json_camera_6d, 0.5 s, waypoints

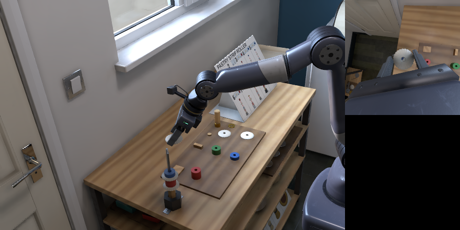R 2 68 1220, -45 70 55, 18 -54 83, 56. Base. Camera 984, -9 -85 -53
{"arm": {"position": [0.002, 0.068, 1.220], "rotation": [-0.873, -0.472, -0.121, 0.176, -0.536, 0.825], "gripper": 0.056}, "base": [0.000, 0.000, 0.000]}

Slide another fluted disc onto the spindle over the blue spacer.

{"arm": {"position": [-0.024, 0.083, 1.198], "rotation": [-0.878, -0.449, -0.169, 0.112, -0.535, 0.838], "gripper": 0.047}, "base": [0.000, 0.000, 0.000]}
